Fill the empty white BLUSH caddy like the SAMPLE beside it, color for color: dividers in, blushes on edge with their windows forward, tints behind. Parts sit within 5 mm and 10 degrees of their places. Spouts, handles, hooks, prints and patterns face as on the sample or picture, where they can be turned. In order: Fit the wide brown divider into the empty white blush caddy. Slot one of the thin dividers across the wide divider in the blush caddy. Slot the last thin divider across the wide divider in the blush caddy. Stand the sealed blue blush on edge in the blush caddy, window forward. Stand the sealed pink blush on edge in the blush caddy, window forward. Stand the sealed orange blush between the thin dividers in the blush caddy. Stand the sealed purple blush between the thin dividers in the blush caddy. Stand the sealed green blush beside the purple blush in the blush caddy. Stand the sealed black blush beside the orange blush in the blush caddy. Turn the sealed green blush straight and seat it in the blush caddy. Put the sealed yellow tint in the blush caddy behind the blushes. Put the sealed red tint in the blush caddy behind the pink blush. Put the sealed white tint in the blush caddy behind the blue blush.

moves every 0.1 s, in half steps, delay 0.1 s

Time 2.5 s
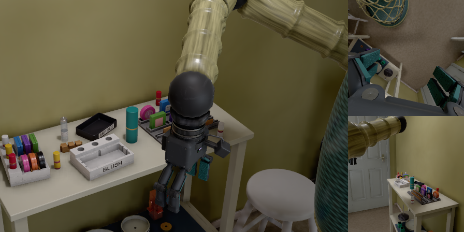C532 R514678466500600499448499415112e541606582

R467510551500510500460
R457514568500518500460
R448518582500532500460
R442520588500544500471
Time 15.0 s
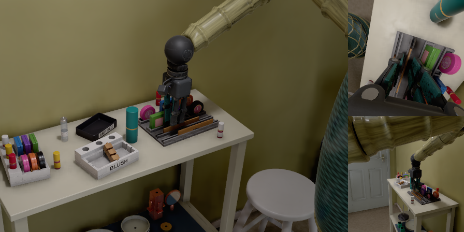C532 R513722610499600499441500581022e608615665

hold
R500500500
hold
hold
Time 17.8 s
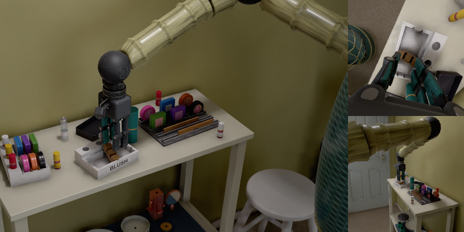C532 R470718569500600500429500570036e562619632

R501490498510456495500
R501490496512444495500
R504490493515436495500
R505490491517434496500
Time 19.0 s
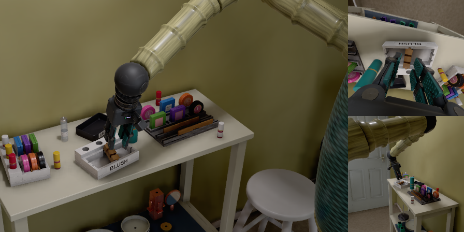C532 R472714564482595525411495454031e561610626

R502506494502484501500
hold
hold
hold
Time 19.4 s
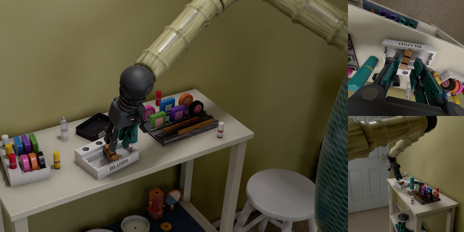C532 R472714563477594524419495442031e562610627

R496506505502500501500
R492516509503500503500
R490528512
R487536512500498503500
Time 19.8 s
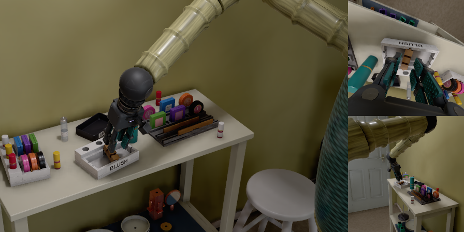C532 R471717565476594525419495442031e561611627

R488538511
R492534509500500500500e493530505
R495526506e495524503
R496518505
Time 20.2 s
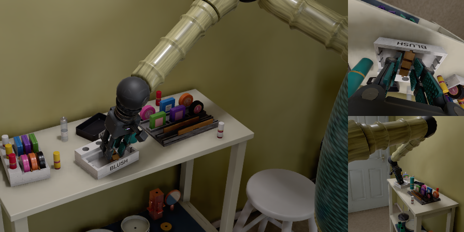C532 R469725567475594525419494441031e560616627

R499508502
hold
hold
R500500500500500500484
hold
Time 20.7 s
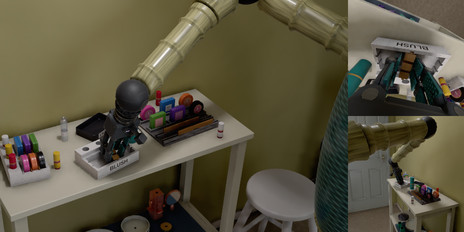C532 R468726568475594525419494441031e559618627

hold
hold
hold
R498498499500500500492
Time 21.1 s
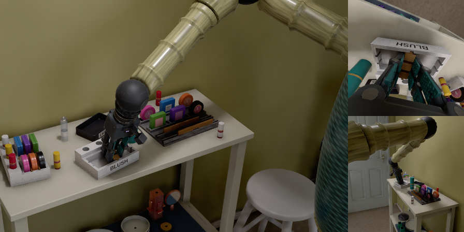C532 R468727568475594525419494441021e559618627

hold
R500500500
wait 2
R500494500
R498488499497498497500
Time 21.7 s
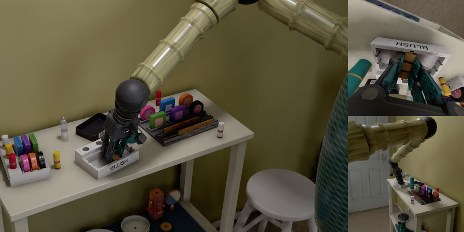C532 R468727568475594525419494441021e559618627

R498484499492496493500
R498484499489494491500
R497486500486492485500
R497488500483490480500
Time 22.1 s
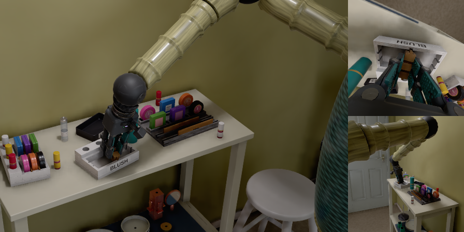C532 R468724567478595521420494440021e560618629

R497492497481490479500
R497494497483490480500
R496498499486490483500
R496498499489492488500
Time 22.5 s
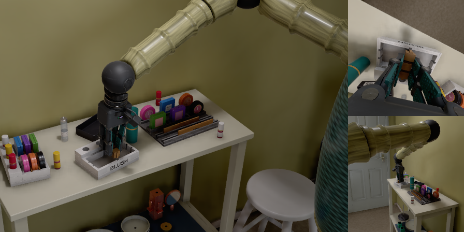C532 R467722567490599508424498435021e561623632

R498500499494496492500
R500500500497498495500
hold
hold
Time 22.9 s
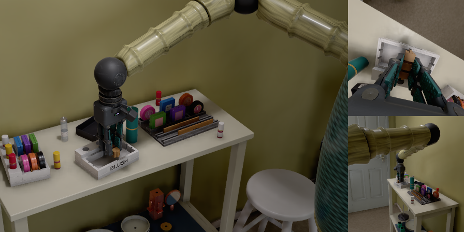C532 R467722567499600500428500431021e560627632

R501500498500500500500
hold
R500500500
R500506500
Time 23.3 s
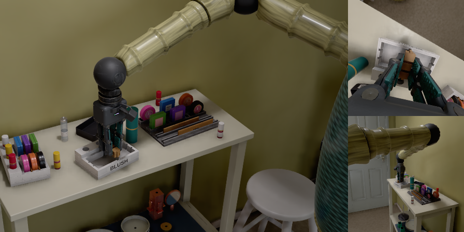C532 R467722567500600500428500431021e560627632

R501512498
R501514498
R500510500
R500506500
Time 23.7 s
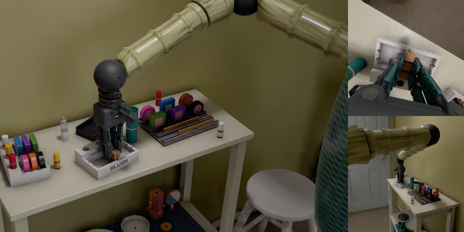C532 R467724567500600500428500431021e560628632

R501504498
hold
hold
R500500500
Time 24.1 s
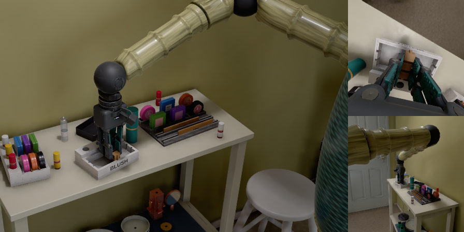C532 R467725567500600500428500431021e560629632

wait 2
R500506500
R500512500
R501514498
R501514498
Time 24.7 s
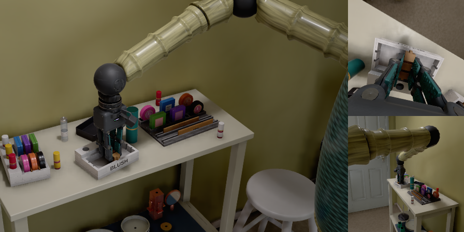C532 R467726567500600500428500431021e560630632

R500512500
R500510500
R500506503
R500504503
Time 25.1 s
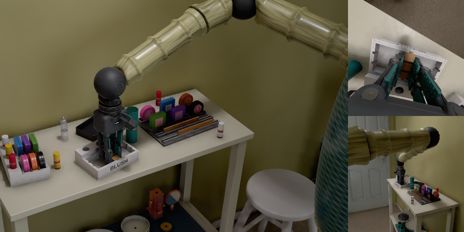C532 R467729567500600500428500431021e559631632

hold
hold
R502502501500500500510
R502502501500500500506
hold
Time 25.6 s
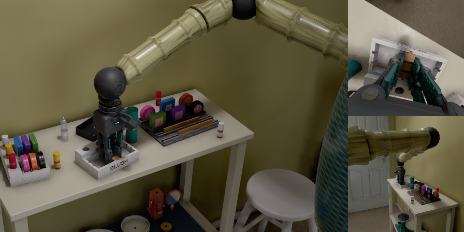C532 R467729567500600499428499431024e559632632

hold
hold
hold
R500486500
R502472501500502500500
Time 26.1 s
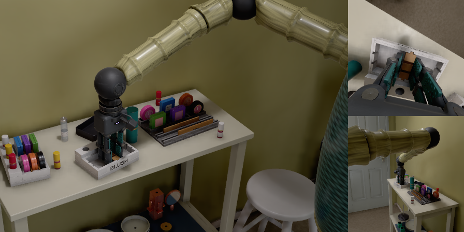C532 R467730567500600499428499431027e559632632

R518460507500508500500
R538458514501518498500
R555464522500538500500
R567476526500558500495
